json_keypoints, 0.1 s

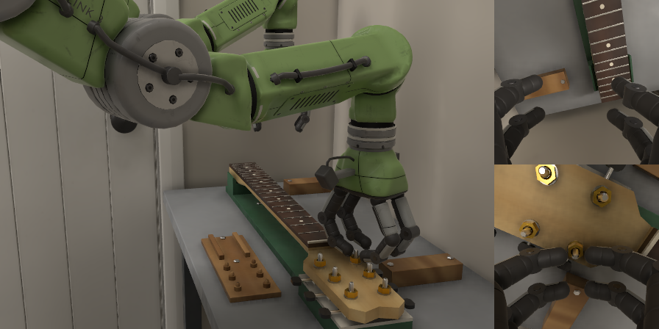R 476 -33 913, 0 0 -100, -45 89 0, 14, tips 18 -15 130, 18 15 131, -18 15 131, -18 -15 130. L 482 413 1014, 0 0 -100, -97 26 0, 66, tips 19 41 146, 18 -41 146, -18 -41 146, -18 41 146. Base. Camera 159 -706 1222, 22 94 -24, 97 -23 0
{"right": {"points": [475.5, -33.1, 1033.3, 483.2, -48.1, 913.3, 468.1, -17.8, 913.4], "thumb": [18.3, -14.9, 130.5], "index": [18.4, 14.9, 130.7], "middle": [-18.4, 14.7, 130.8], "ring": [-18.4, -14.8, 130.5]}, "left": {"points": [481.9, 412.5, 1134.4, 440.6, 423.7, 1014.3, 523.5, 401.5, 1014.4], "thumb": [18.6, 40.8, 146.0], "index": [18.4, -41.0, 146.5], "middle": [-18.4, -41.2, 146.3], "ring": [-18.4, 40.9, 146.3]}, "base": [0.0, 0.0, 0.000]}

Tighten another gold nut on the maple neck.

{"right": {"points": [475.4, -33.5, 1033.3, 480.9, -44.1, 913.3, 470.2, -22.5, 913.3], "thumb": [18.3, -9.9, 130.5], "index": [18.4, 9.9, 130.7], "middle": [-18.4, 9.7, 130.8], "ring": [-18.4, -9.8, 130.5]}, "left": {"points": [481.9, 412.3, 1134.5, 440.3, 423.5, 1014.4, 523.8, 401.2, 1014.5], "thumb": [18.6, 40.9, 146.1], "index": [18.4, -41.8, 146.5], "middle": [-18.4, -42.0, 146.3], "ring": [-18.4, 41.8, 146.3]}, "base": [0.2, 0.1, 0.000]}
